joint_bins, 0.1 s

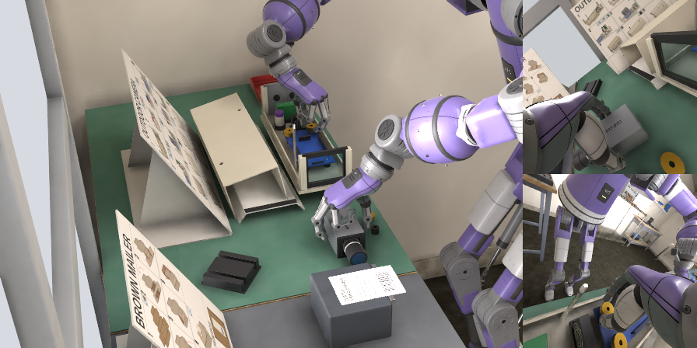R joints 104 41 -96 83 123 -79 -96, 454 -139 39, 0 -1 -100, -65 76 0, 21, tips 15 27 125, 24 63 126, 6 63 125, -10 42 56. L joints 115 56 -122 116 34 -52 85, 493 211 -6, 0 2 -100, -100 3 0, 71, tips 15 -4 125, 24 -89 126, 6 -90 125, -10 -40 66. Torso joints 461. Base. Camera 908 1471 959, -17 -83 -53, -97 24 -6

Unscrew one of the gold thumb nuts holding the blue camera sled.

127 140 129 142 124 149 156 64 128 126 128 128 129 128 128 129 128 128 128 128 128 128 128 128 128 128 128 187 128 128 128 128 128 128 128 128 128 128 128 128 128 128 128 128
